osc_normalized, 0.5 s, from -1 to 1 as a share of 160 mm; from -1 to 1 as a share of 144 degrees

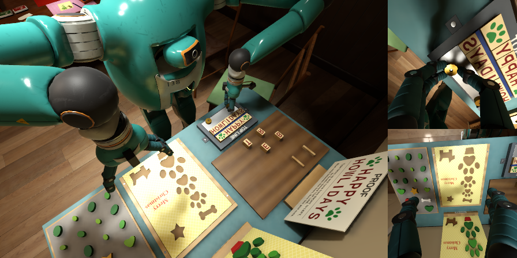R 372 -289 265, 0 0 -100, 0 100 0, 126, tips 0 -75 146, 12 74 147, -12 74 147. L 260 148 35, -1 -1 -100, 77 -64 0, 18, tips 0 17 145, 12 -18 146, -12 -17 147. Base. Camera 572 -279 664, -43 31 -85, 63 78 -3

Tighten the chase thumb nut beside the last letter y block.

[0.000, 0.000, 0.000, 0.000, 0.000, 0.000, -1.00, 0.000, 0.000, 0.000, 0.000, 0.000, 0.000, 0.000, 0.000, 0.000, -0.009, 0.001, 0.000, -0.004, -0.004, -0.411, 0.95, 0.000, 0.000, 0.000, 0.000, 0.000, 0.000, 0.000, 0.000, 0.000, 0.000, 0.000, 0.000]
